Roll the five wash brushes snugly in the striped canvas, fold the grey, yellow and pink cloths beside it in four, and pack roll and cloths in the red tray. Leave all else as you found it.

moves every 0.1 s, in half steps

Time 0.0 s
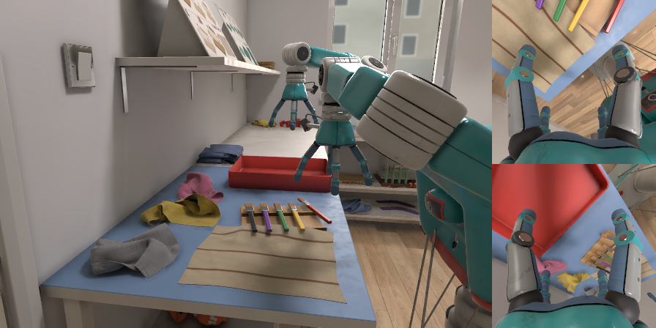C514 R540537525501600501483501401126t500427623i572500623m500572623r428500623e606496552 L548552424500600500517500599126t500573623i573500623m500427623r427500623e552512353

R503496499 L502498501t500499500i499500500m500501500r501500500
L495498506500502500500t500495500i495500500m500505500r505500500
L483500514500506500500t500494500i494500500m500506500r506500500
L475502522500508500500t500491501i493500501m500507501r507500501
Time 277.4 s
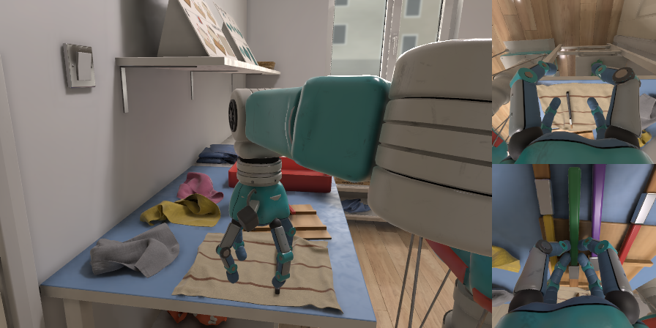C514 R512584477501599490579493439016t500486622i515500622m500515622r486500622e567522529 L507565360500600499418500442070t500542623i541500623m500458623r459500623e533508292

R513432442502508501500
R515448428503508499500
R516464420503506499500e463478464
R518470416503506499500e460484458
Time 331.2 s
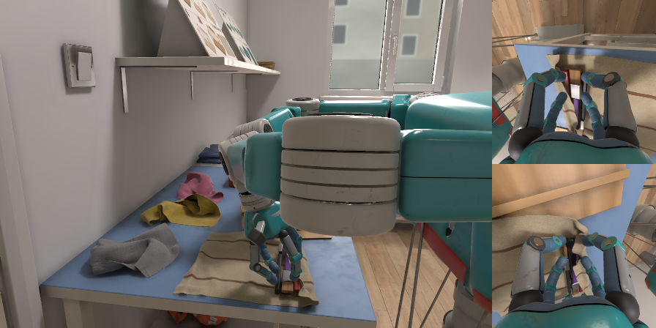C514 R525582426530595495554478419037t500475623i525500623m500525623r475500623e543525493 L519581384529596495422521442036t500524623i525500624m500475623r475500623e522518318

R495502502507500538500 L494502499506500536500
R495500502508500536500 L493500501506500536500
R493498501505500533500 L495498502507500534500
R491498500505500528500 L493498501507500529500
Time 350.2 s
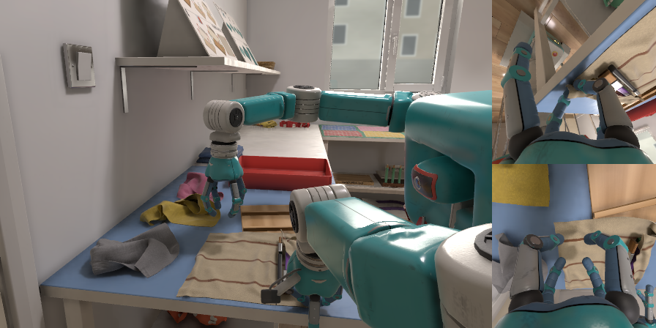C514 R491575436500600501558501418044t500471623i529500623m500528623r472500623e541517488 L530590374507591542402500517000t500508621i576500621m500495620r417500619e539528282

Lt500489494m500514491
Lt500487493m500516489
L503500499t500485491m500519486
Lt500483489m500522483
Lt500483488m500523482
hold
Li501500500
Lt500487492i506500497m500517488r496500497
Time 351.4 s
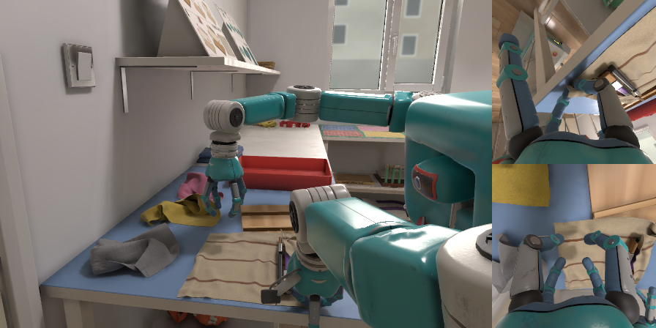C514 R491575436500600501558501418044t500471623i529500623m500528623r472500623e541517488 L530590374507591542402500517006t500510621i590500614m500491621r408500612e539528282

L496502500t500511503i507500494m500487504r497500497
L496502500t500512503m500486504r496500496
L497502501498500499500t500513502m500485503
L497502501t500512502m500485503
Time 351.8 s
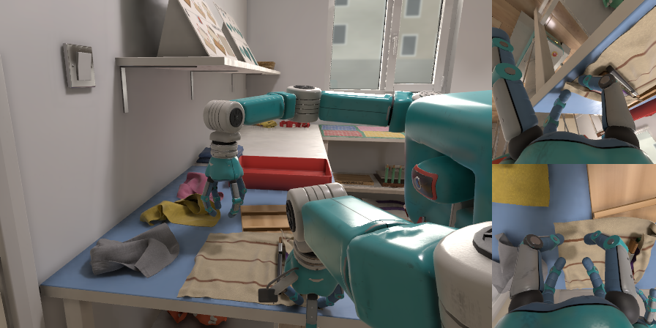C514 R491575436500600501558501418044t500471623i529500623m500528623r472500623e541517488 L529590374507591541401500517023t500519622i596500609m500483622r405500609e538528282

L497504501t500510502m500486503
hold
L500502500t500498499i500500501m500503499r501500501
L500498500t500488495i497500503m500517493r503500503
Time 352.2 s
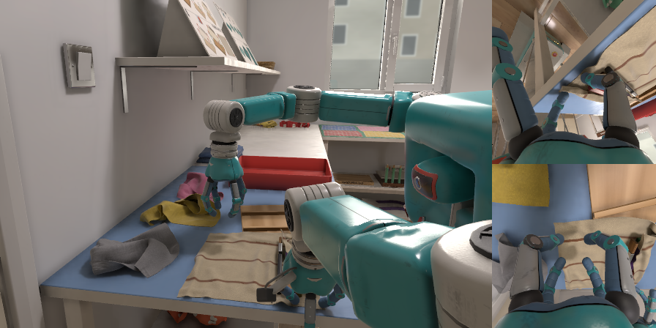C514 R491575436500600501558501418044t500471623i529500623m500528623r472500623e541517488 L529590374507591541402500517028t500522622i597500608m500480622r404500608e538528282

L500494500t500480490i495500504m500527484r505500504
Li493500506m500524486r505500504
Lt500494498i493500505m500509496r505500504
Lt500503503i494500504m500497504r505500504
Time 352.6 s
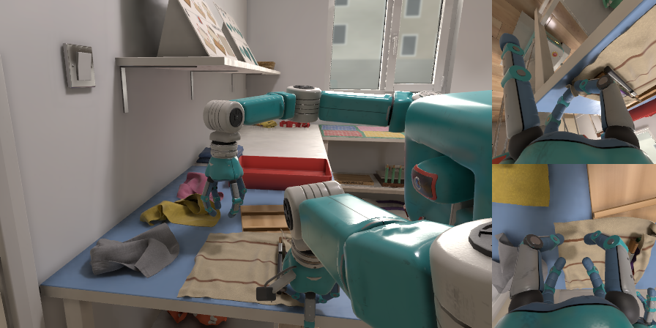C514 R491575436500600501558501418044t500471623i529500623m500528623r472500623e541517488 L529589374508591541402500517001t500510618i588500615m500496616r409500613e538528282

Lt500506504m500492505r505500504
Lt500504503i497500502m500492505r506500504
Lt500502502m500495503r505500503
Lt500505502i510500493m500490504r491500493
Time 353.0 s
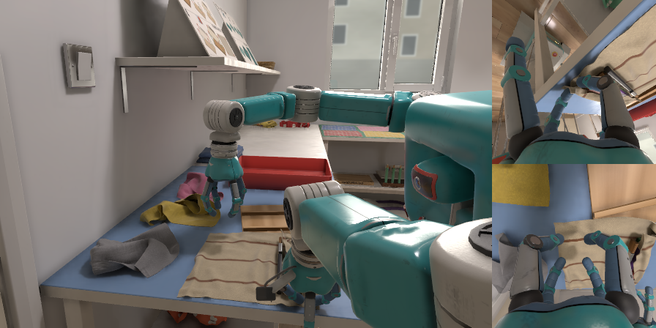C514 R491575436500600501558501418044t500471623i529500623m500528623r472500623e541517488 L529589374507591541402500517012t500514621i584500618m500489620r415500617e538528282

Li512500491
hold
Lt500502501i504500496m500496501
Li502500498
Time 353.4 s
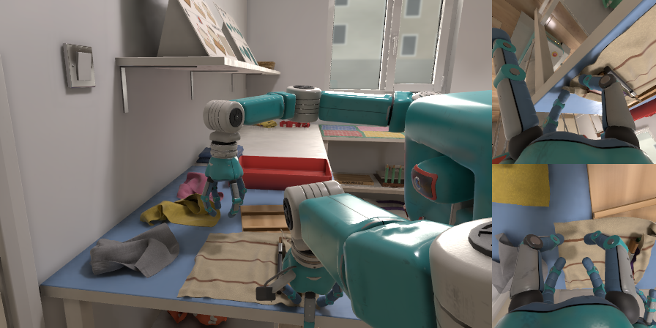C514 R491575436500600501558501418044t500471623i529500623m500528623r472500623e541517488 L528589374507591541402500517025t500519623i595500610m500481623r405500609e538528282

Lt500499500m500501500r499500499
L503496499t500495500m500505500
L502494496502500501500
Lt500495500m500505500
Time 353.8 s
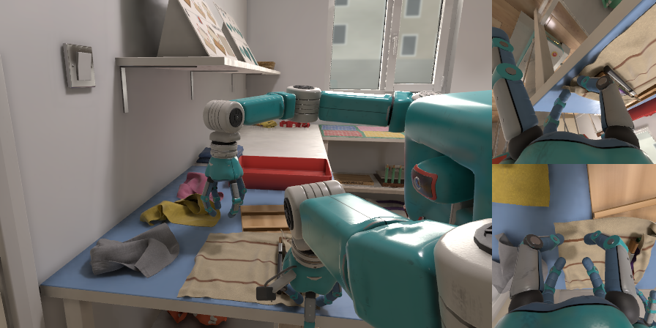C514 R491575436500600501558501418044t500471623i529500623m500528623r472500623e541517488 L528589374507591542402500517017t500515623i596500609m500484623r404500609e538528282

Lt500495500m500505500
Lt500495500m500505500
Lt500495500m500505500
Lt500495500m500506500
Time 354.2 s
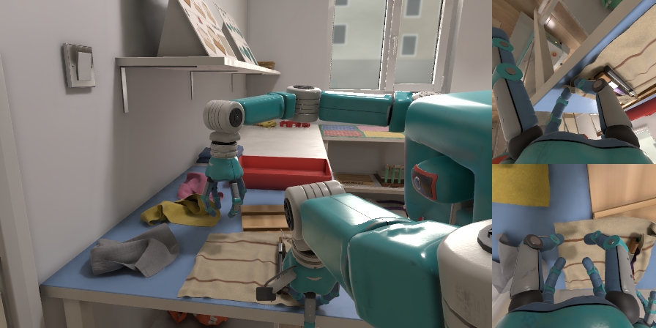C514 R491575436500600501558501418044t500471623i529500623m500528623r472500623e541517488 L529589374507591542402500517006t500509623i596500609m500489624r404500608e539528282

Lt500495500m500506500
Lt500495500m500506500
Lt500495500m500507501
Lt500494499m500509500
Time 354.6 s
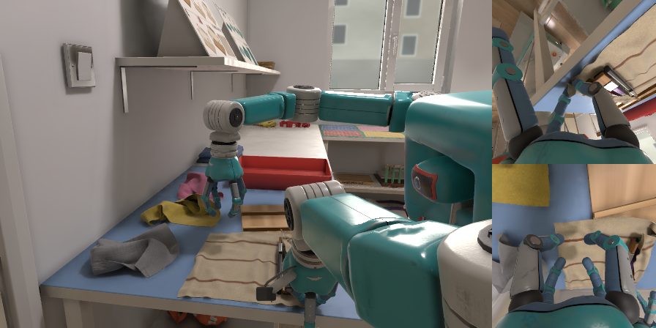C514 R491575436500600501558501418044t500471623i529500623m500528623r472500623e541517488 L529589374507591542402500517001t500507625i596500609m500493626r404500608e539528282

Lt500492499m500510499
Lt500490494i499500501m500516493r501500501
Lt500480487i495500504m500530483r505500504
Lt500472479m500541470
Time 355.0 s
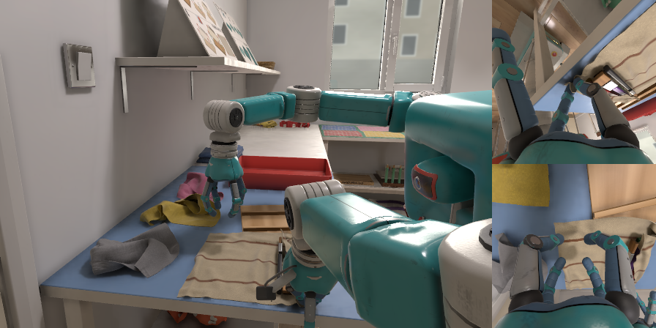C514 R491575436500600501558501418044t500471623i529500623m500528623r472500623e541517488 L529588374507591542402500517000t500508626i594500611m500495627r406500610e539527282

Lt500471479i495500504m500541469r505500504
Li495500504r505500504
Li495500504m500540469r505500504
Li494500504r506500504
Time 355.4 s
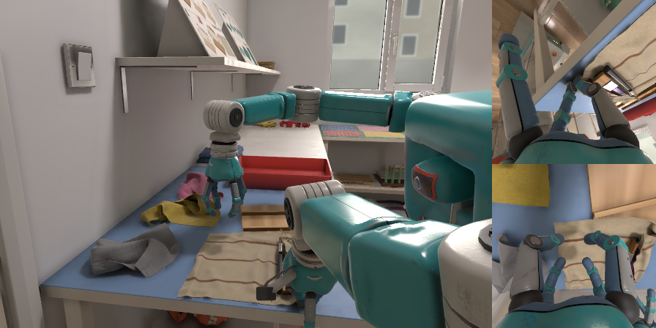C514 R491575436500600501558501418044t500471623i529500623m500528623r472500623e541517488 L529588374507591542402500517000t500509626i588500615m500496627r412500615e539528282

Li494500504r506500504
Li494500504r506500504
L501494498500498496500i494500503r506500503
L498490499498498490500i495500503r505500503
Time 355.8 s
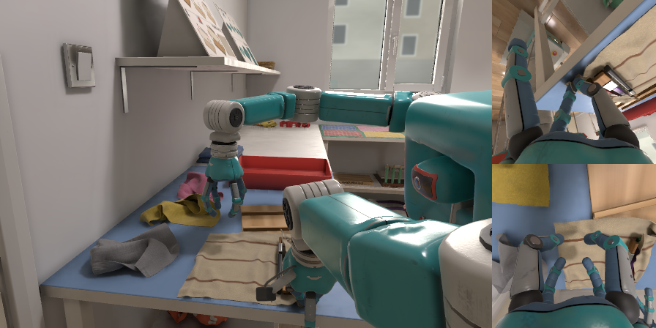C514 R491575436500600501558501418044t500471623i529500623m500528623r472500623e541517488 L529588374509590542401502516000t500509626i581500619m500497627r419500619e539527282

L496484500496500485500r504500502
L493482501497500483500i496500502r504500502
L491482500497500483500i498500501
L490484502497500481500r503500501
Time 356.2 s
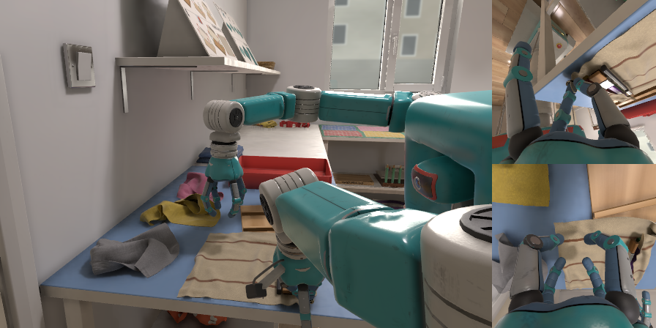C514 R491575436500600501558501418044t500471623i529500623m500528623r472500623e541517488 L527585374520590539402515516000t500508626i578500621m500496627r423500621e537527284

L488484503497500481500i499500500r502500501
L486486502497500483500
L490490502497500488500i498500501
Lr501500500
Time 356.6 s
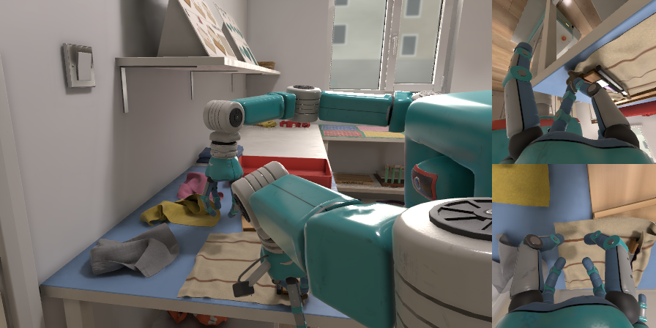C514 R490575436500600501558501418044t500471623i529500623m500528623r472500623e541517488 L525583374530588538405526516000t500508626i577500621m500496627r424500622e535527287

hold
hold
L493498501499500488500
L486498502497502477500
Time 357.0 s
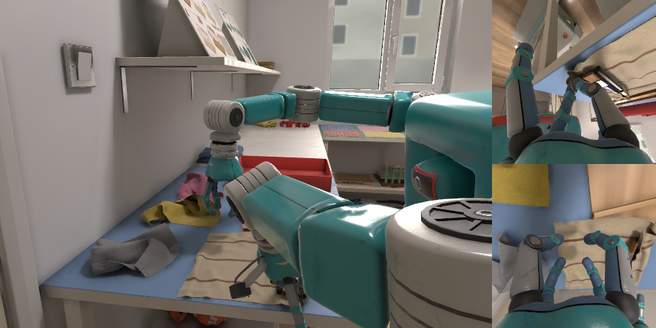C514 R491575436500600501558501418044t500471623i529500623m500528623r472500623e541517488 L524583375535586537406532516000t500508626i576500622m500496627r425500622e534528288

L483498503497502472500
L485498504494500473500t500470479
L485498504494500473500
L485500504494500473500
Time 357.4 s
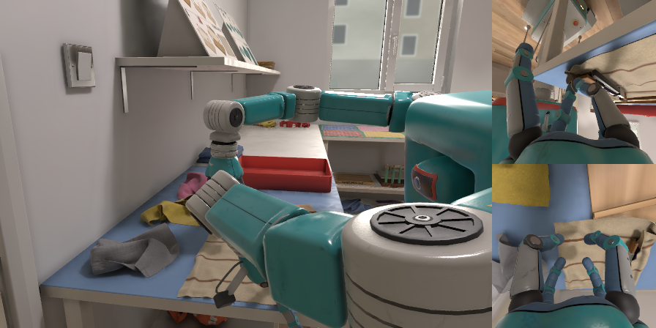C514 R491575436500600501558501418044t500471623i529500623m500528623r472500623e541517488 L520583375552578534415550515000t500508626i576500622m500496627r425500622e530531295

L484504502494500473500
L484504502494500473500
L486506502494500473500
L488506503496500474500
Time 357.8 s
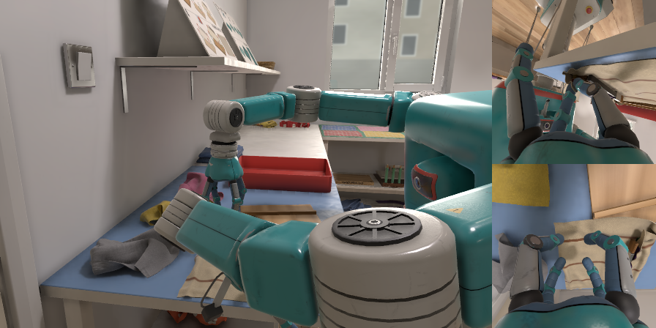C514 R490575436500600501558501418044t500471623i529500623m500528623r472500623e541517488 L517584376567567531427567513000t500508626i576500622m500496627r425500622e527535303

L490506502496500479500
L493506501497500483500
L497502501
hold
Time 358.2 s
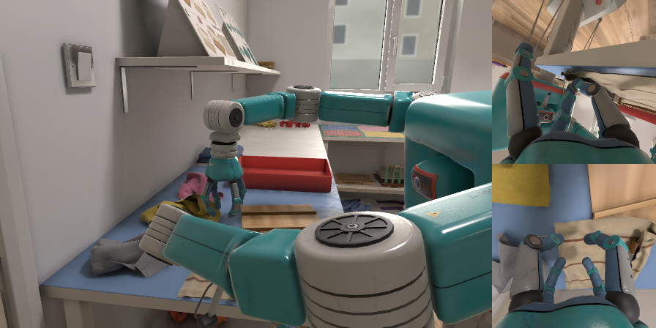C514 R490575436500600501558501418044t500471623i529500623m500528623r472500623e541517488 L516585376574560530434574512000t500508626i576500622m500496627r425500622e526538309

hold
L498500499501500507500
L496502500501500513500
L496500500503500519500
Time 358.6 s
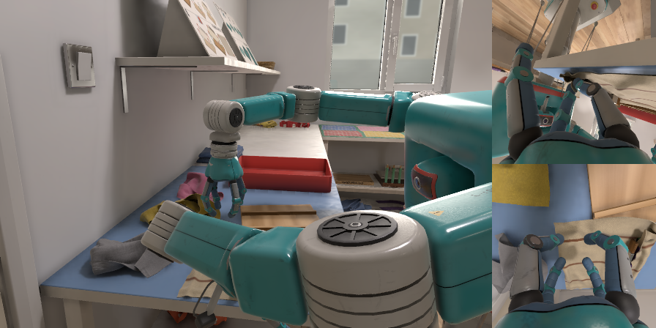C514 R490575436500600501558501418044t500471623i529500623m500528623r472500623e541517488 L515586376570565531430570512000t500508626i576500622m500496627r425500622e526538308

L498500499504500521500t500471479m500540469
L500498500504500521500t500478485i505500497m500530479r494500498
L502496501504500519500t500488492i512500493m500514490r488500494
L500496500505500522500t500505497i518500488m500493496r485500491
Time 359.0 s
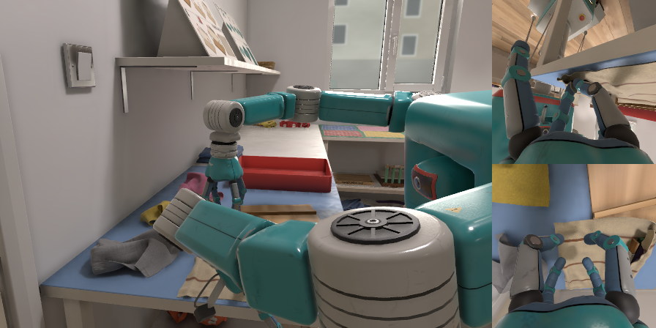C514 R490575436500600501558501418044t500471623i529500623m500528623r472500623e541517488 L514586376559574533420558514000t500507625i582500619m500495627r418500619e527535303

L500498500504500526500t500500498i516500489m500499496r485500490
L500496500505500528500t500507498i511500492m500490494
L498496499505500528500t500501499m500494496r493500494
L498496499507500529500t500509499m500488499
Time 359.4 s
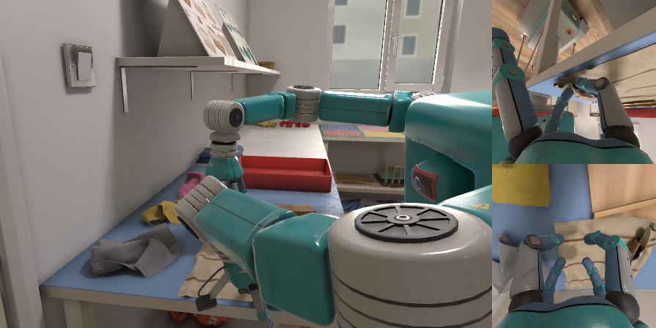C514 R491575436500600501558501418044t500471623i529500623m500528623r472500623e541517488 L513586376543583535410540516009t500512623i596500609m500489620r405500610e529532298

L497496501506500531500t500508500m500490502r498500498e509476475
L497496501506500531500
L495492502505500528500
L491486500505500524500
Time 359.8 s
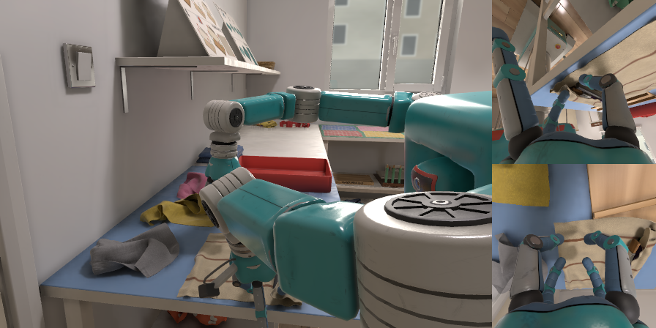C514 R491575436500600501558501418044t500471623i529500623m500528623r472500623e541517488 L512586377524589538403519517026t500519623i596500609m500480623r404500608e531528293

L487478501505500524500t500501500
L479468504504500519500m500499500
L474462504502500514500
L483474503500500509500
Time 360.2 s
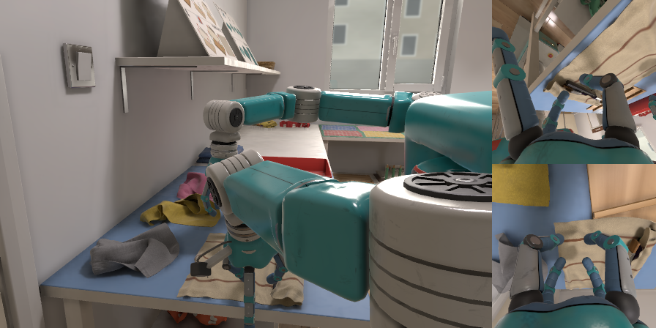C514 R490575436500600501558501418044t500471623i529500623m500528623r472500623e541517488 L507580377512591541402506517027t500520623i596500609m500480623r404500608e532524291

hold
hold
hold
L472490509495500502500
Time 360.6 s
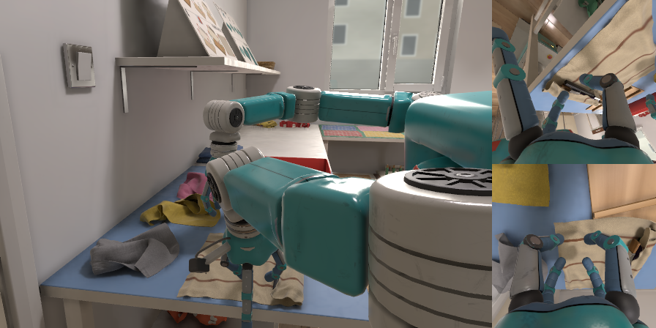C514 R491575436500600501558501418044t500471623i529500623m500528623r472500623e541517488 L506579377512591540402505517027t500520623i596500609m500479623r404500608e532524291

L443486516489500504500t500501500m500499500
L431486522487500505500
L430492519486500507500
L430496519486500507500
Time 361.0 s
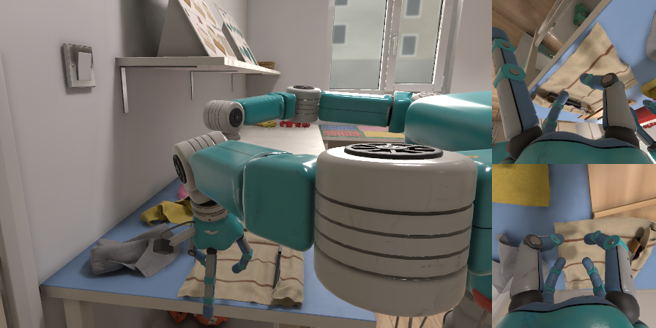C514 R491575436500600501558501418044t500471623i529500623m500528623r472500623e541517488 L491578381508595531402503517029t500521623i596500609m500479623r404500608e527522302

L431502517486500507500
L429508517486500507500
L435512513486500507500
L462508507491498505500
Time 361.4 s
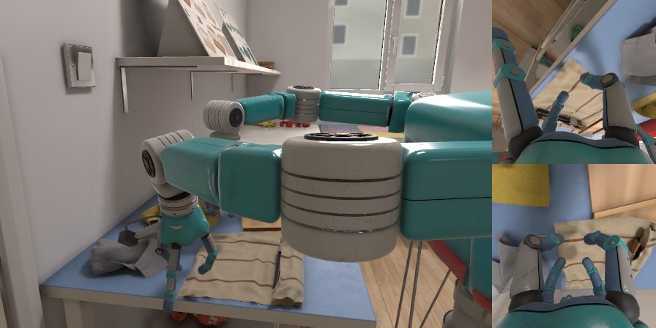C514 R490575436500600501558501418044t500471623i529500623m500528623r472500623e541517488 L477580384505598522401501517029t500521623i596500609m500479623r404500608e522523317

L488500503
L500496500499500502500
hold
hold
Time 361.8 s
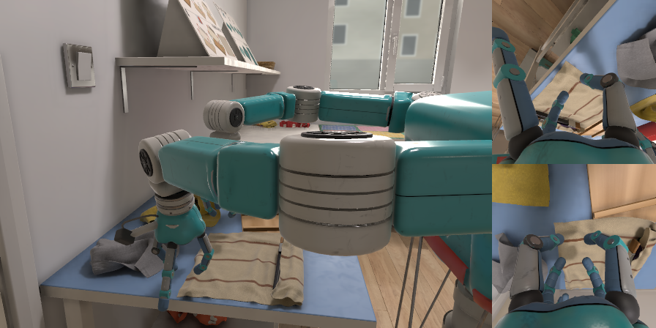C514 R491575436500600501558501418044t500471623i529500623m500528623r472500623e541517488 L476580385504598521401500517029t500521623i596500609m500479623r404500608e522523319

R493512501 L508506497t500501500
R485528500 L515514496
R482538501 L514518498
R484538502 L509520500m500499500
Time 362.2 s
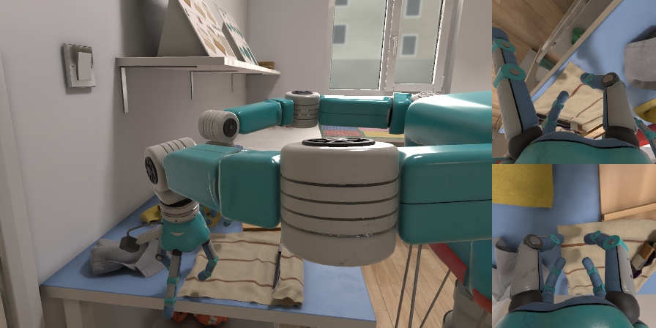C514 R487581436500600501558501418044t500471623i529500623m500528623r472500623e540520486 L478583384504598521401500517030t500522623i596500609m500479623r404500608e522524318

R489540500 L507522499
R494538499 L505520498
R498526499 L503514499
R502514501 L502510501
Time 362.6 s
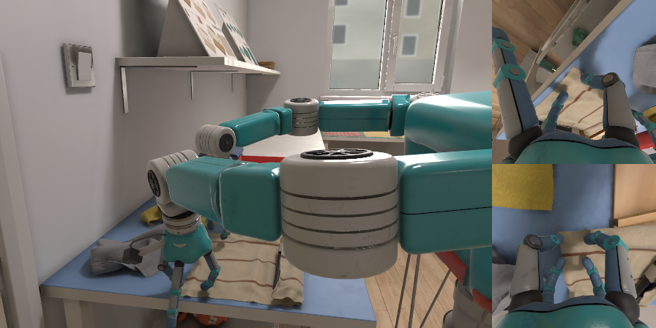C514 R486589436500600501558501418044t500471623i529500623m500528623r472500623e540525484 L478588384504598521401500517031t500522623i596500609m500478623r404500608e522526317

R502508501 L502508501
R500508500 L502508501
R500508500 L503508499
R503506499 L503508499t500501500
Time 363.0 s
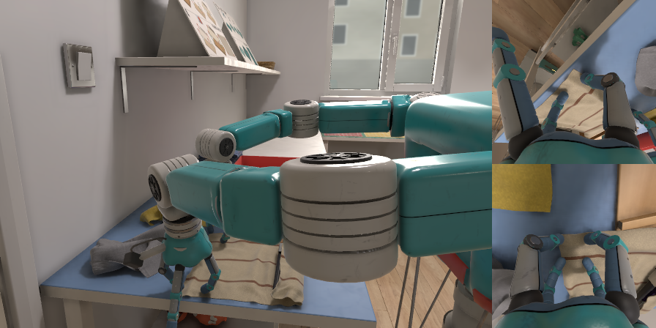C514 R486591436500600501558501418044t500471623i528500623m500528623r472500623e540527483 L478589384503598521401500517030t500522622i596500609m500478622r404500608e522527317

R503504497t500505499i493500498m500493498r507500498 L503508499t500495498m500508497r501500501
R503502497498500499500t500512496i483500494m500483494r518500494 L503508499t500489496i497500503m500517493r504500504
R504502495t500520491i473500487m500473487r527500487 L503508499t500482491i495500505m500526486r505500504
R504500495t500520490i472500485m500472485r528500485 L505506498t500483491i494500505m500524485r505500504
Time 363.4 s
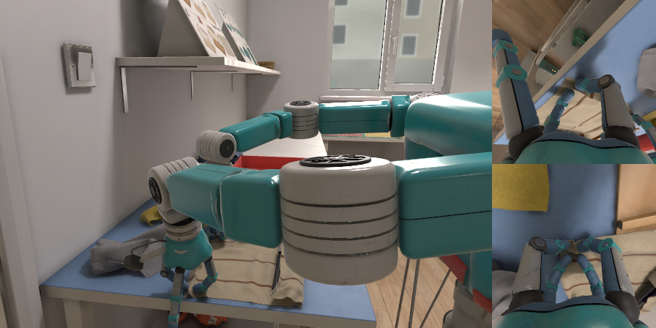C514 R486592435500600500558500418011t500486617i510500616m500510616r490500616e540527483 L479591384504598521401500517000t500509616i593500611m500495615r407500612e522528317

R504498495t500515493i480500489m500480489r520500489 Lt500488494i493500505m500517490r505500504
R504496495t500507498i489500495m500488495r511500495 L504498500t500492496i494500504m500512493r505500504
Rt500503500i490500496m500490496r509500496 L504498500t500491496m500513493r506500504
R504498495t500504499i488500495m500489495r511500495 Lt500489495i499500501m500514492r506500504
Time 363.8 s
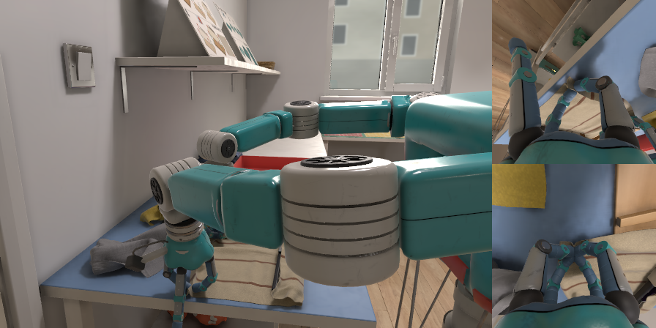C514 R487591434500600500558500418000t500492616i507500616m500506616r494500615e540527483 L479590384503598521401500517000t500509618i583500619m500496616r413500616e523528317

R504500495t500504499i489500495m500490495r510500495 L504500500t500489495m500512493r506500504
R504502495t500506498i487500493m500488493r512500493 Lt500490496m500511495r506500503
R503500497t500507497i485500492m500486491r514500492 L504502500t500493498m500507498r506500503
R503500497t500508496i484500490m500485490r515500490 L507502499t500495499m500505499
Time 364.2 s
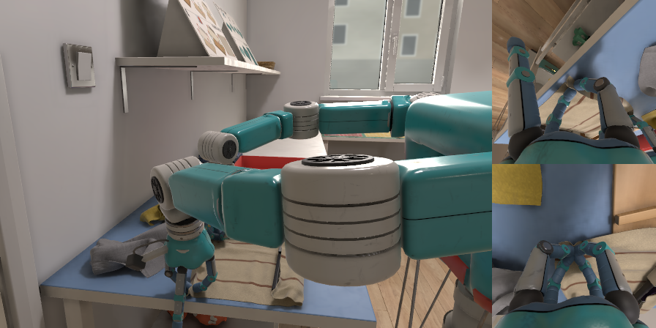C514 R488592433500600500558500418000t500493617i507500617m500506617r494500617e540527483 L479590384503598521401500517000t500509620i584500618m500496618r420500620e523527317

R504500495t500510495i483500488m500483488r517500489 Lt500496499m500504500r505500502
R504500495t500510494i482500487m500482487r518500488 Lt500495498
R504500495t500510494i481500487 L506506501t500493497m500507497
R504500495t500511494 Lt500490495m500511493r501500500
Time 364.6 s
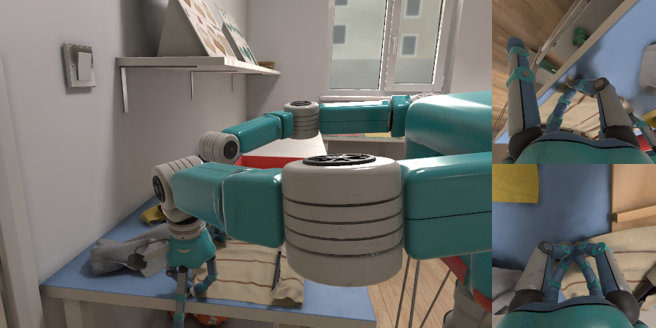C514 R488592433500600500558500418000t500493618i506500618m500506618r494500618e540528483 L480590384503598521401499517000t500509621i585500618m500496619r424500621e523527316

R504500495m500481486r518500487 L507506499t500484490m500519486r499500500
R504500495t500511493i480500485 Lm500520485r499500500
Rt500511493r519500487 Lr500500501
Rm500481486
Lt500484489m500520484
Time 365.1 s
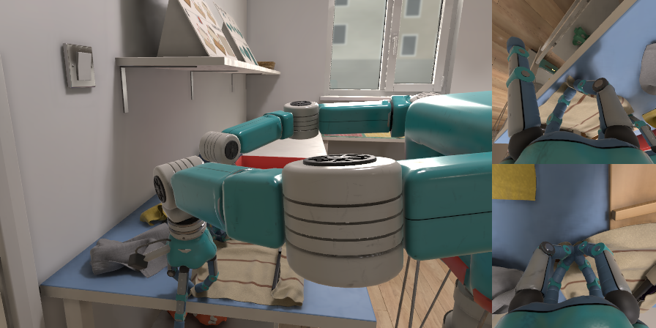C514 R489592432500600500558500418000t500494618i506500618m500506618r495500618e540527483 L480590384503598521401499517000t500508621i585500618m500496619r424500622e523527316

Lt500483489m500521484
Rt500512492 L505506498m500521483r499500499
L507508499
Ri480500485 Lr499500499
Rr520500486 Lr501500500
Rm500480486
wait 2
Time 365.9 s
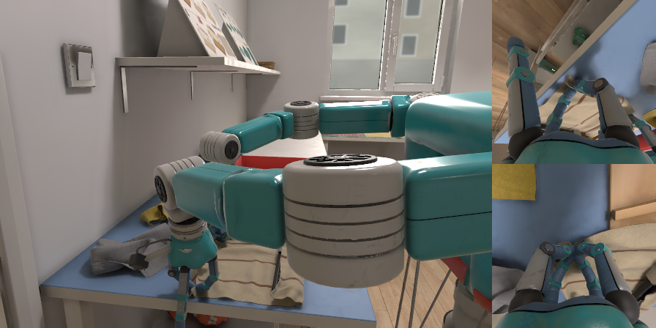C514 R489592432500600500558500418000t500494618i506500619m500506618r495500618e540527483 L480590384503598521401499517000t500508621i585500618m500496619r425500622e523527316

R504492500501500503500m500480485 L511494496498502499500
R507480499502500505500 L516482494497502501500
R509468500501502507500e502474514 L515468496499500506500t500483488
R510458498500502509500 L514458498501500507500t500488493m500515490r501500500
